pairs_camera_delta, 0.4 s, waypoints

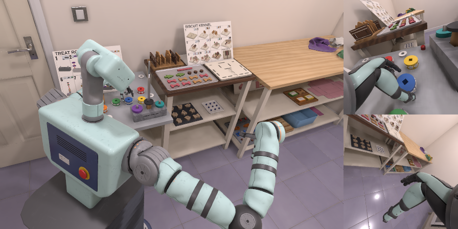R 343 137 914, -8 75 65, 53 -53 67, 81, tips 13 -10 103, 18 89 104, 3 90 105. L -284 -110 1472, 26 87 41, -63 47 -61, 44, tips 13 -1 104, 12 -77 105, 5 -37 62. Base. Camera 942, 8 -75 -65

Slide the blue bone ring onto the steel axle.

R: position x=+0 y=+0 z=+0 rotation rx=+0.0 ry=+0.0 rz=+0.0 thumb thumb_x=+0 thumb_y=+0 thumb_z=+0 index index_x=+0 index_y=+0 index_z=+0 | L: position x=-2 y=+15 z=+13 rotation rx=+0.0 ry=+0.0 rz=+0.1 grip=-1 thumb thumb_x=+0 thumb_y=+0 thumb_z=+0 index index_x=+0 index_y=+0 index_z=+0 middle middle_x=+0 middle_y=+1 middle_z=+0 | base forward=+0 left=+0 turn_left=+0.0
